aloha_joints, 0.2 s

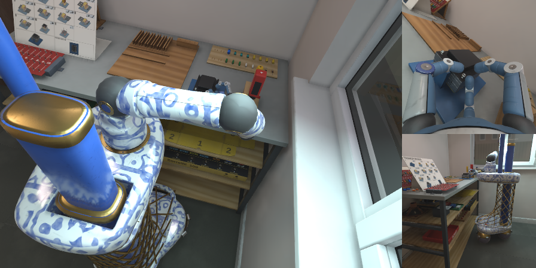R joints 100 72 38 105 45 65 -59, 407 -237 954, 77 63 -4, 63 -78 -2, 22, tips 0 -19 133, 17 10 132, -16 10 132. Torso joints 583. Base. Camera -388 -290 1628, 63 6 -78, 22 -97 10
[1.746, 1.252, 0.659, 1.831, 0.779, 1.133, -1.034, 0.16, 0.000, -0.019, 0.133, 0.017, 0.010, 0.132, -0.016, 0.010, 0.132, 0.583, 0.000, 0.000, 0.000]

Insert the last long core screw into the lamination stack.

[1.763, 1.214, 0.667, 1.847, 0.784, 1.151, -1.015, 0.16, 0.000, -0.019, 0.133, 0.017, 0.010, 0.132, -0.019, 0.009, 0.133, 0.583, 0.000, 0.000, 0.000]
